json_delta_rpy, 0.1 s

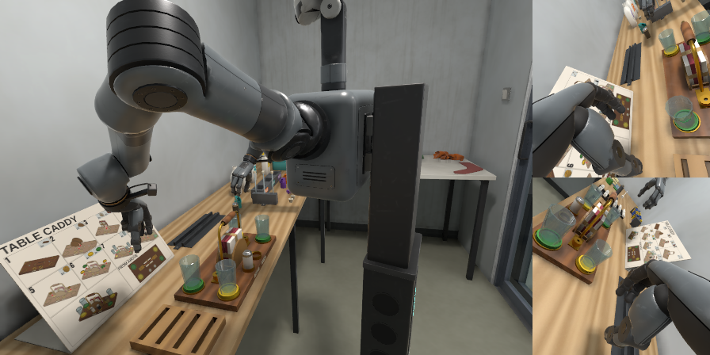R 553 -216 161, 18 10 -98, -3 99 10, 48, tips 16 14 123, 26 79 124, 6 79 125, -13 40 67. L 439 349 230, 0 0 -100, -71 71 0, 72, tips 17 -2 123, 28 -90 125, 6 -91 124, -13 -40 66. Base. Camera -183 691 545, 53 -80 -27, -84 -53 -6

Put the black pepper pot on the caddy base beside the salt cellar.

{"right": {"position": {"x": 18.3, "y": -11.1, "z": -7.5}, "rotation": {"roll": -0.7, "pitch": -0.9, "yaw": -3.0}}, "left": {"grip": 0.76}}
